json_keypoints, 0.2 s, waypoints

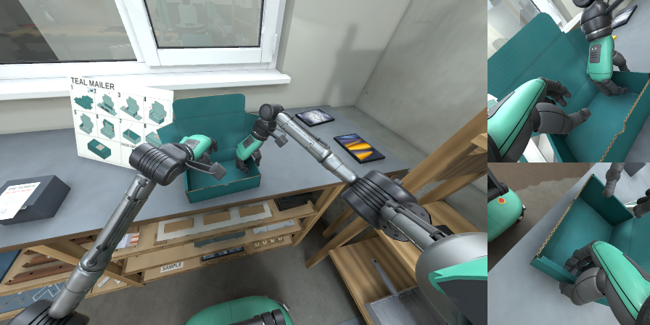R 551 -142 811, 2 -24 -97, -10 97 -24, 14, tips 15 34 123, 21 62 125, 4 64 125, -12 63 121, -28 61 109. L 520 7 905, 31 -13 -94, -86 38 -34, 36, tips 43 -38 122, 22 -93 126, 4 -84 129, -13 -77 123, -28 -74 109. Base. Head -12 36. Camera 156 -18 1261, 68 -16 -71, -20 -98 3
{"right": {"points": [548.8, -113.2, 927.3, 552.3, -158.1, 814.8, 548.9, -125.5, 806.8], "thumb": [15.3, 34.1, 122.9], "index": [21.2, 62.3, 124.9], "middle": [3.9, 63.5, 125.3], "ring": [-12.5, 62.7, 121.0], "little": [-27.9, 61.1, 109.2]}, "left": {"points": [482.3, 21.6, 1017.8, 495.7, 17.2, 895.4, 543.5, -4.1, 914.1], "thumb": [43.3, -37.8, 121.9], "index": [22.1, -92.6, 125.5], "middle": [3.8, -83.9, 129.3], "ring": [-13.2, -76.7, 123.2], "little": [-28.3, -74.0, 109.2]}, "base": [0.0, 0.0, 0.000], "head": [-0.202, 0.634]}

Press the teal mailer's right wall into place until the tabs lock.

{"right": {"points": [549.0, -112.6, 926.1, 551.7, -151.0, 812.0, 549.7, -131.6, 807.2], "thumb": [17.3, 59.1, 112.9], "index": [20.6, 45.3, 118.9], "middle": [3.9, 54.0, 121.2], "ring": [-12.5, 60.2, 120.4], "little": [-27.8, 61.0, 109.2]}, "left": {"points": [482.6, 21.8, 1017.6, 495.9, 17.3, 895.2, 543.8, -4.0, 913.9], "thumb": [61.7, -97.1, 78.9], "index": [26.7, -141.1, 99.6], "middle": [4.3, -147.8, 107.4], "ring": [-17.2, -137.9, 104.2], "little": [-38.0, -112.0, 95.1]}}
